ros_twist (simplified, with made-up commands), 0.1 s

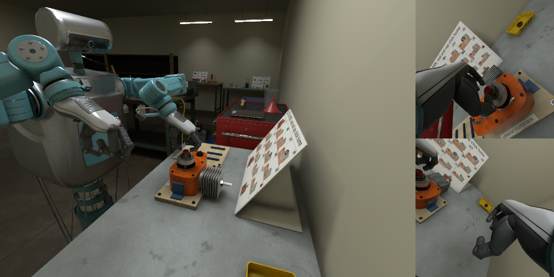R 475 -296 233, 0 0 -100, 100 -1 0, 27, tips 16 18 106, 16 76 108, 6 43 74. L 548 -43 152, 3 10 -99, -100 1 -3, 16, tips 17 -25 107, 18 -68 108, 6 -43 74. Base. Camera 779 -577 430, -26 89 -37, 96 29 3

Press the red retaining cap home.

right_twist: {linear: {x: 0.000, y: 0.000, z: 0.000}, angular: {x: 0.00, y: 0.00, z: 0.00}}
right_gripper: {position: 0.027}
right_thumb: {thumb_x: 0.000, thumb_y: 0.000, thumb_z: 0.000}
right_index: {index_x: 0.000, index_y: 0.000, index_z: 0.000}
right_middle: {middle_x: 0.000, middle_y: 0.000, middle_z: 0.000}
left_twist: {linear: {x: -0.005, y: -0.003, z: 0.007}, angular: {x: -0.30, y: 0.10, z: -0.01}}
left_gripper: {position: 0.013}
left_thumb: {thumb_x: 0.010, thumb_y: -0.029, thumb_z: 0.000}
left_index: {index_x: 0.003, index_y: 0.027, index_z: -0.005}
left_middle: {middle_x: 0.000, middle_y: 0.000, middle_z: 0.000}
cmd_vel: {linear: {x: 0.000, y: 0.000}, angular: {z: 0.00}}
